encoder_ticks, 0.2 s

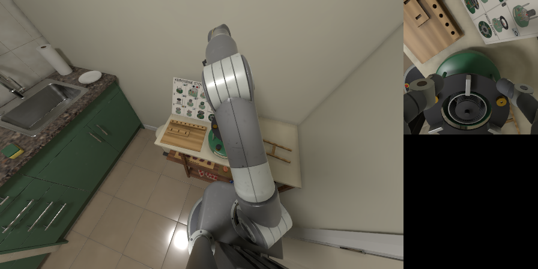R joints -45 40 -37 73 -3 89 20, 656 248 1169, 1 0 -100, 79 -61 1, 69, tips 0 -47 176, 30 124 158, 0 45 178, -30 120 161. Torso joints 853. Base. Camera 9 174 1708, 52 12 -84, 23 -97 0
1539,2504,1628,2874,2019,3056,2273,69,0,-47,176,30,124,158,0,45,178,-30,120,161,853,0,0,2048

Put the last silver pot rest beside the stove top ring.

1551,2522,1634,2822,2009,3096,2268,71,0,-48,175,30,125,157,0,45,178,-30,125,157,853,0,0,2048
